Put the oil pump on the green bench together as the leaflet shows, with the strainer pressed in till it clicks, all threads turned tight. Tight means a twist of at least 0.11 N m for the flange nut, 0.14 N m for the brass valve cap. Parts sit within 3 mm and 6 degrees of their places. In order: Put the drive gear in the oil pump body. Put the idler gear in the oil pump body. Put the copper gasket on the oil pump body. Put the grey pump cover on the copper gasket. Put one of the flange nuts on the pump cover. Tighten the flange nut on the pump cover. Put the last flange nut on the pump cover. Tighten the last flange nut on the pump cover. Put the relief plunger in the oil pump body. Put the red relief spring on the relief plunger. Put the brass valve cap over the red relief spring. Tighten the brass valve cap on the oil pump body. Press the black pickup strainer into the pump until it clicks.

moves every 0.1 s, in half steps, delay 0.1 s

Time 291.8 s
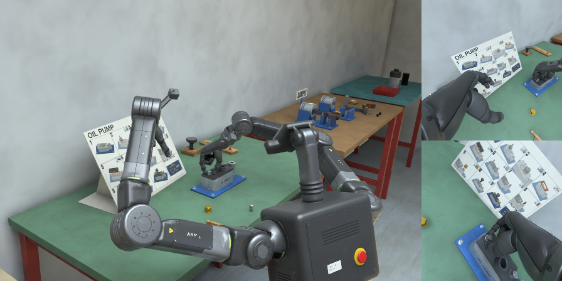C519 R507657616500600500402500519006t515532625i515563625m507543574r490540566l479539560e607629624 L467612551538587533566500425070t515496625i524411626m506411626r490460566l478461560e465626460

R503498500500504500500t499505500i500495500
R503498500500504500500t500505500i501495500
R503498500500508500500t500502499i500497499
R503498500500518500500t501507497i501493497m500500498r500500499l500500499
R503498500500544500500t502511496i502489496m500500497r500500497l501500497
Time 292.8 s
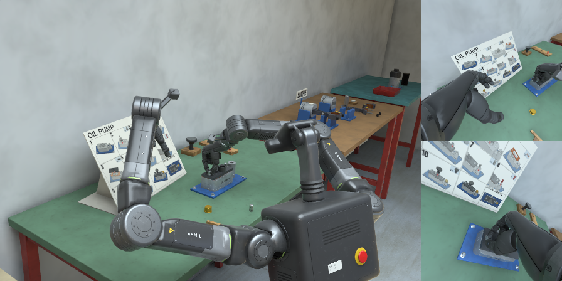C519 R508657616499600500438500579000t515536624i516559625m507544570r490540562l479539555e602619617 L467613551538587533566500425070t515496625i524411626m506411626r490460566l478461560e465626460

R503498500500588500500e434478448
R503498500501582498500t502512496m500500497r500501497l500500498
R504496498503552500500
R503498500502520501500i502490496m500500497r500501498l500501498
R504498501
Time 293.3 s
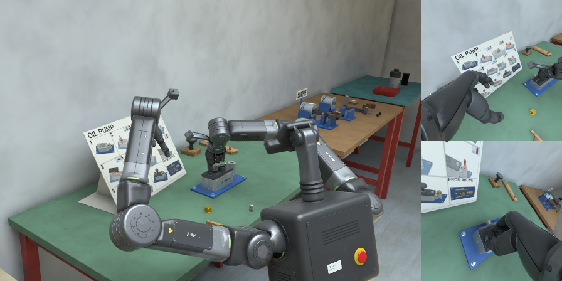C519 R507657616499600501496499600001t515535624i516558625m507544566r490541558l479539553e588614606 L466612551538587533566500425070t515496625i524411626m506411626r490460566l478461560e465626460

hold
Rt502509498i501493498m500501499r500501499
R503496500500498500500t500503499i500497499m500501500r500501500
R503496500500496500500t500499500i499500500m500500501r500500501
R503496500500490500500t500499500i500501500r500499501
R503494500500478500500t500498500i500502500
